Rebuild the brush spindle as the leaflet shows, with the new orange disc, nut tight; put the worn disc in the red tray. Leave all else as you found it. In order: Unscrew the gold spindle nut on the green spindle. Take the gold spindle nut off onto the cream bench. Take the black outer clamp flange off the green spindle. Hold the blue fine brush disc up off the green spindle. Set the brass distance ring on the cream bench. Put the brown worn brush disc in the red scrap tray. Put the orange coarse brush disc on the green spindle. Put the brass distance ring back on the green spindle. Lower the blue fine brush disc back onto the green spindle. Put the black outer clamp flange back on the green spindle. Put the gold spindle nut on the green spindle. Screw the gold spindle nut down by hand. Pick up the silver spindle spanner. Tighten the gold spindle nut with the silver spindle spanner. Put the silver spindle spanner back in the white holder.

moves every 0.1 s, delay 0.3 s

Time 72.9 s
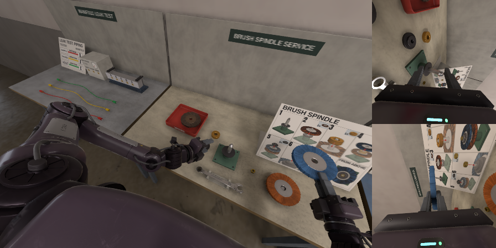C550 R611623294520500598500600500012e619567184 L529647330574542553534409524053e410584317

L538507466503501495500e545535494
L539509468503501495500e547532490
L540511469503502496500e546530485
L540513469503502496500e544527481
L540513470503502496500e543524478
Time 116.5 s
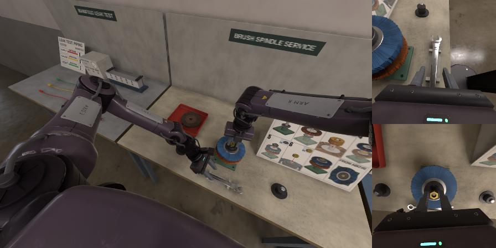C550 R552647338500600500600500503027e577541275 L529668310560574470456500410044e429568329

R500499498500446500500e498502501
R500499498500446500500e496502502
R500499498500446500500e497503502
R501499499500449501500e498504502
R501500498500457500484e497503502
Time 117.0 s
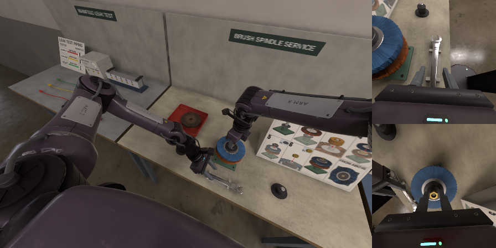C550 R552647337500600500557500582027e577541275 L529668309560574470456500410044e429568329

R501500498500474500500
hold
hold
R500499498500503500500
R500499498500519500500
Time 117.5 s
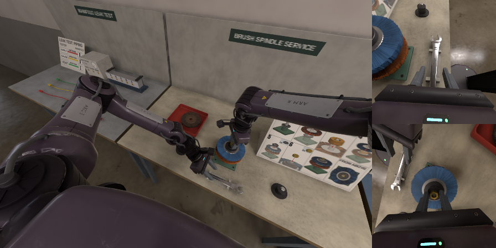C550 R552648337500600500488500599027e577541275 L529668309560574470456500410044e429568329

R500499498500536500500
R500499498500547500500
R500499498500552500500
R500499499500554500500
R500499499500555500500
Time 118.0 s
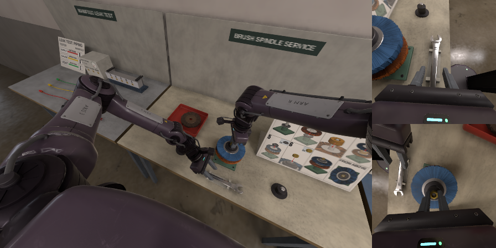C550 R552648337500600500525500597018e579545275 L529668309560574470456500410044e429568329

R500499499501555500500
R500499499501554500500
R500499499500554500500e499508501
R501499499500555500500e497499502
R501499499500555500500e496499502 Le503500501
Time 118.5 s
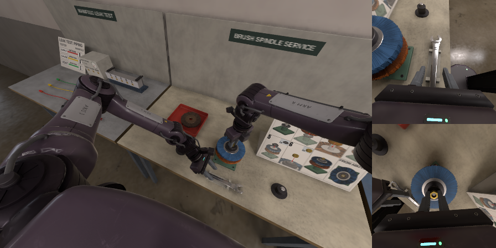C550 R552648337500600500596500528018e582553274 L529668310560574470456500410044e429568329

R501499499500554499500e496502502
R501499499500554499500e496502502
R501499499500555500500e498499502
R501499499500555500500e498499502
R501499499500555499500e497501503
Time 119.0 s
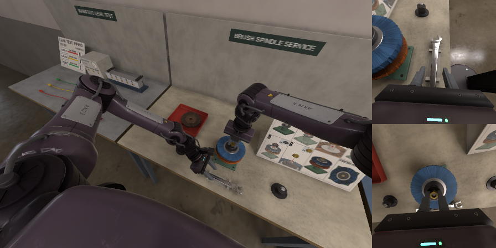C550 R552648338500600500573500432018e582553275 L529668310560574470456500410044e429567329

R501499499500555499500e498502503
R501499498500554500500e497500501
R501499498500554500500e497500502 Le502500501
R501499498500555500500e497501501
R501499498500555500500e498500502
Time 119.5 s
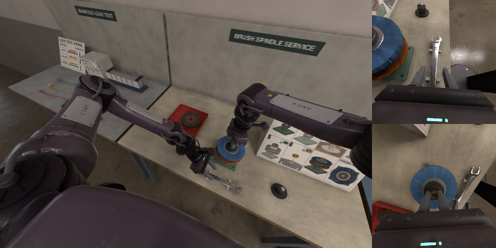C550 R552648338500600500478500402018e582553275 L529668310560574470456500410044e429567329

R501499498500554500500e496501502 Le499503499
R501499498500554500500e498503502
R501499498500554500500e497502501
R501499498500551500500
R501499498500543500500
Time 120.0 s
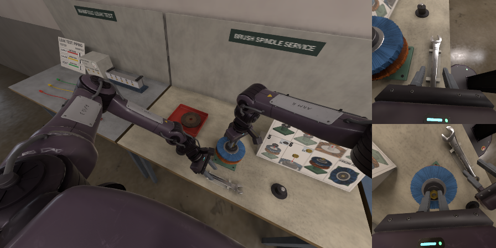C550 R552648338500600500405500469018e582553274 L529669309560574470456500410044e429568328

R501499498500526500500
R500499498500509500500
hold
hold
R500499498500500500514
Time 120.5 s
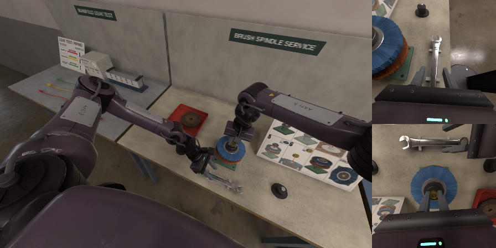C550 R552648338500600500408500540018e583555274 L529668309560574470456500410044e428568328

R500499498500500500509
hold
R501499498500497500500
R501499498500481500500e496493503
R500499498500464500500
R500499498500453500500
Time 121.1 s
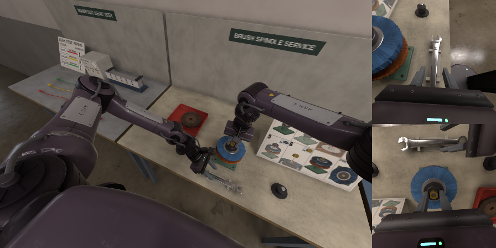C550 R552648338500600500406500535027e583555274 L529668310560574470456500410044e428568328

R500500497500447500500
R501499498500446500500e491485503
R501499498500446500500
R500499498500445500500
R500499498500445500500
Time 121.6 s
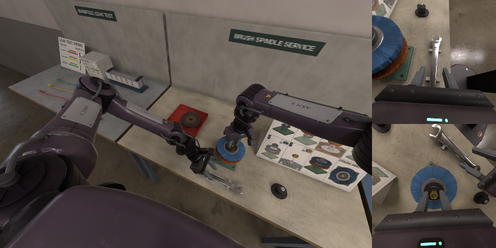C550 R552648337500600500411500454027e580549275 L529669309560574470456500410044e429568328

R501499499500446500500
R501499499500446501500
R500499498500445501500e496497501
R500499498501445500500e500504501
R500500498501446500500e500505501
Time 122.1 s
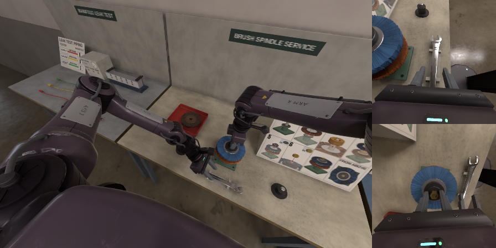C550 R552648338500600500505500400027e577542276 L529668310560574470456500410044e429568328

R501500498500446500500e498502501
R501499498500445500500e497503502
R501499499500445500500e498501501
R500500498500446500500e498502501
R500499498500446500500e498502501
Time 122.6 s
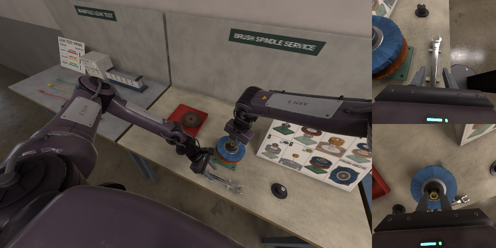C550 R552648338500600500583500444027e577542275 L529668310560574470456500410044e429568328

R501499498500445500500e499503501
R501499498500445500500e498501501
R500499498500445500500e497500501
R500499499500445500500e498502501
R500499499500446501500e499503501
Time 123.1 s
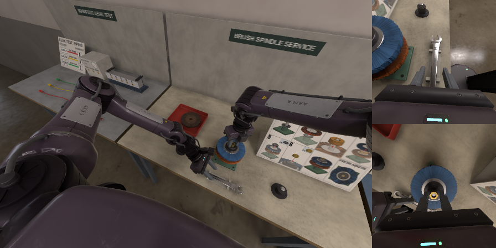C550 R552648337500600500590500543027e577542275 L529668310560574470456500410044e429568328

R501500498500447501500e499503501
R501500498500450500500e497500501
R501499498500456500484
R500498498500474500500
R500499498
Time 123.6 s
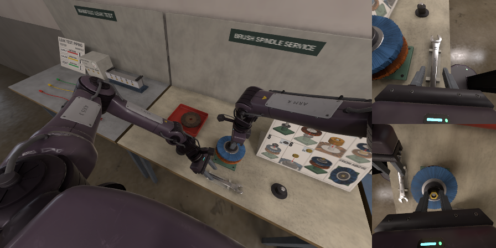C550 R552648337500600500504500600027e577541275 L529668309560574470456500410044e429568328

R500500499500499500500
R501500499500503500500
R501499498500518500500
R501499498500536500500
R501499498501548500500
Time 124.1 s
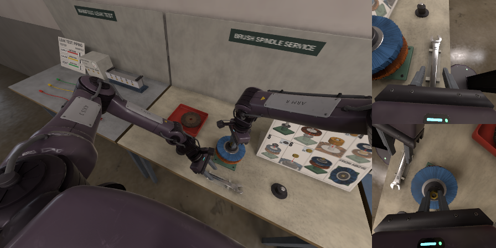C550 R552648338500600500490500600018e576540276 L529668310560574470456500410044e429568329

R501499498501553500500
R500499498500554500500
R500499498500554500500
R500499498500554500500
R501499498500555500500
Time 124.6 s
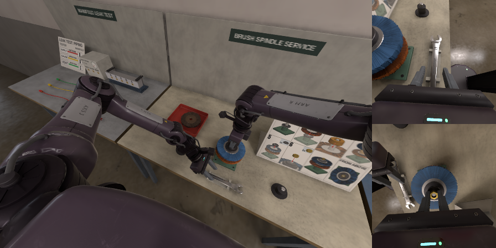C550 R552648337500600500569500572018e580547275 L529668309560574470456500410044e429568328

R501499498500555500500
R501499498500554500500e499505501
R501499498500555500500e497498502
R501499498500555500500e497501501
R501499498500554500500e497502501
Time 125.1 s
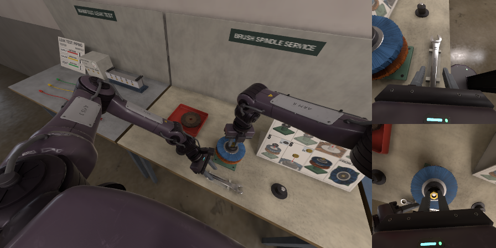C550 R552648337500600500594500467018e583553274 L529668309560574470456500410044e429568328

R501499498500554500500e496499502
R501499498500555500500 Le502501501
R501499498500555499500e496502502
R501499498500555500500e494496503 Le500504502
R501499498500554500500e497499501
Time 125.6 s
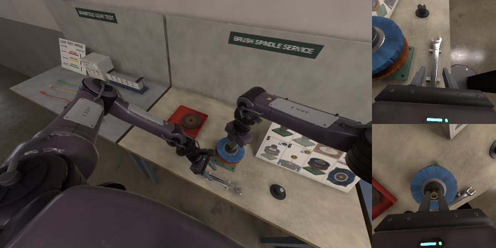C550 R552651337500600500529500404018e583557274 L529671310560574470456500410044e430570328

R501499498500554500500e497502501
R501499498500555500500e495501502 Le500502500
R501499498500555500500e496500502
R501499498500554500500e496502502 Le501502501
R501499498500555500500e497500502
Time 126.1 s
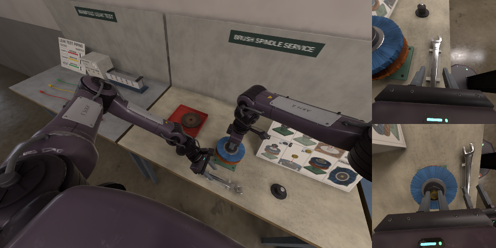C550 R552649338500600500433500426018e582554274 L529669310560574470456500410044e429568329

R501499498500554500500e497502501
R501499498500550500500e496499502
R501499498500543500500 Le501502500
R501499498500526500500
R501499498500509500500
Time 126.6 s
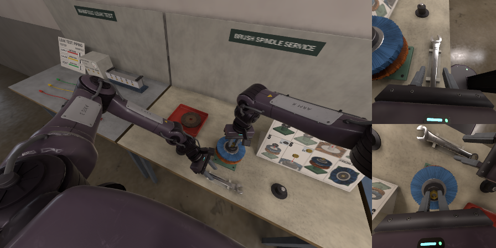C550 R552649337500600500402500517018e582554274 L529669309560574470456499410044e429568329

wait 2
R501499498500500500514
R501499498500500500509
hold
R501499498500496500500e495496501
R500499498500481500500
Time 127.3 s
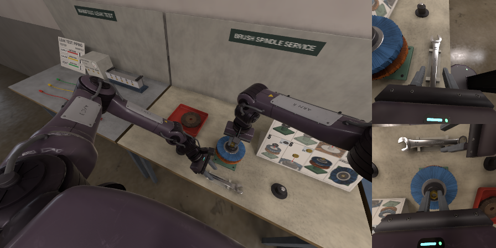C550 R552648337500600500408500540018e583555274 L529668310560574470456500410044e429568329

R499499498500464500500
R499499499500453500500
R500500498500448500500e492487503
R501499498500446500500
R501499498500445500500
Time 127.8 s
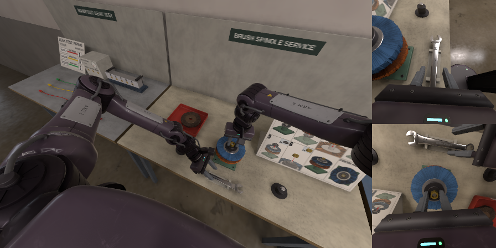C550 R552648337500600500400500504027e581551275 L529668309560574470456500410044e429568329

R500499498500445500500
R500499498500445500500
R500499498500446500500
R501499499500446500500e496497501
R501499499500445501500e499503501
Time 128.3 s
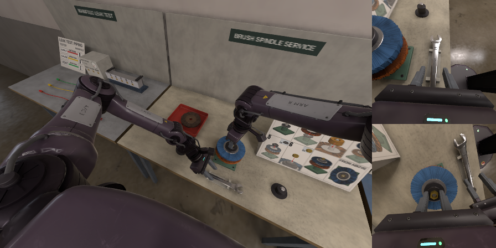C550 R552648337500600500446500416027e578543276 L529668309560574470456500410044e429568329

R501500498500445501500e499503501
R501499498501446500500e498501501
R500499498501446500500e498501501
R500499498500445500500e498501501
R500499498500445500500e498505502
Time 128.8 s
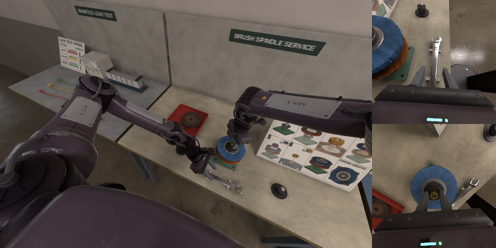C550 R552648338500600500545500411027e577542275 L529668309560574470456500410044e429568329

R501500498500446500500e499504501
R501500498500446500500e497500501
R500499499500445500500e497500501
R500499498500445500500e499503501
R500499498500445500500e499503501
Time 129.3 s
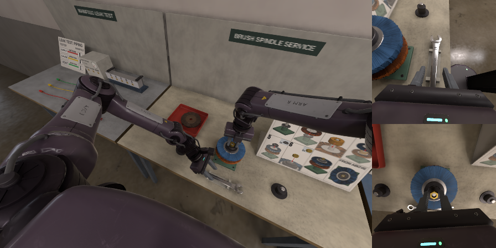C550 R552648337500600500600500503027e577542275 L529668309560574470456500410044e429568329

R501499498500446500500e498502501
R501499498500446500500e498502501
R500500498500446501500e498501501
R500499499500450501500e497502502
R501499499500457500484
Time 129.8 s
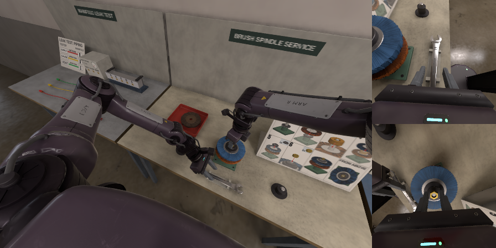C550 R552648337500600500548500588027e577542276 L529668309560574470456500410044e429568329

R500499498500474500500
R500499498500491500500
hold
R501499499501503500500
R500499498500519500500
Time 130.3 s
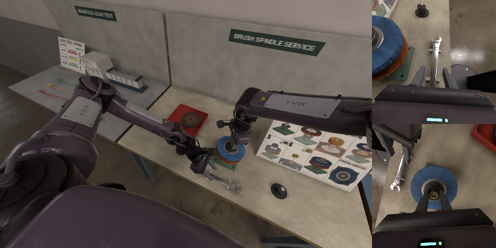C550 R552649337500600499488501599023e576541276 L529669310560574470456500410044e429568329

R500499498500536500500
R500499498500547500500
R500499498500553500500
R500499498501554500500
R500499499501554500500
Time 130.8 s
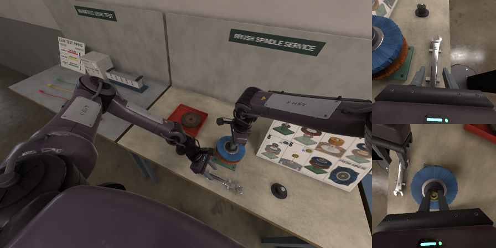C550 R552649337500600499535501594018e578544275 L529669309560574470456500410044e429568328

R500499499500555500500
R500499499500555500500
R501499499500554500500e501510501
R501499499500554500500e500504502
R501500499500555500500e498501502
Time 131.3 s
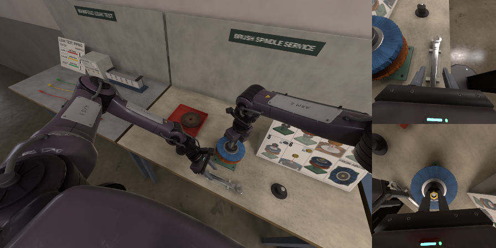C550 R552649338500600500596500528018e582553275 L529669309560574470456500410044e429568329

R501500499500555500500e497500502
R501499499500554500500e497502501
R501499499500554500500e498502501
R501499499500555499500e496501502
R501499498500555499500e497501502
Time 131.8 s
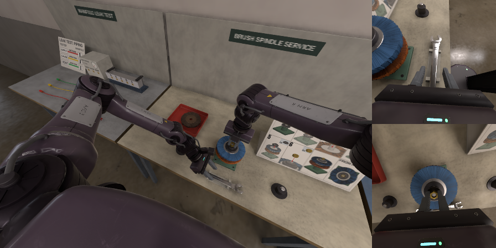C550 R552649338500600500573500432018e582554275 L529669310560574470456500410044e429568329

R501499498500555500500e498500501
R501499498500555500500e497500501
R501499498500554500500e497501501
R501499498500554500500e497501501
R501499498500555500500e497500502
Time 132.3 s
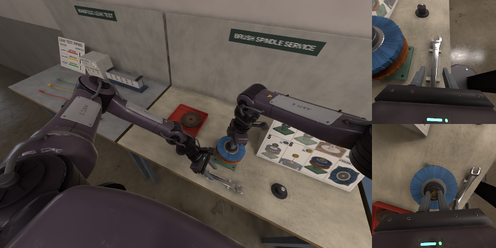C550 R552649337500600500478500402018e582554274 L529669310560574470456500410044e429568329

R501499498500555500500 Le504500501
R501499498500555500500e496503502
R501499498500554500500e494496503 Le499504500
R501500498500550500500e496497502
R501499498500543500500
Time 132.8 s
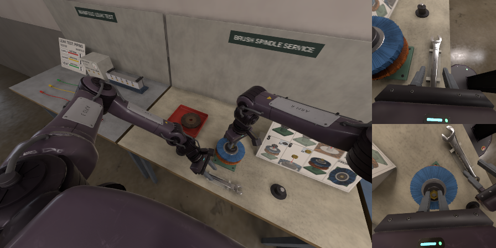C550 R552650338500600500402500479018e583555274 L529670309560574470456499410044e430568329

R501499498500526500500
hold
hold
R501499498500500500500
R501499498500500500514
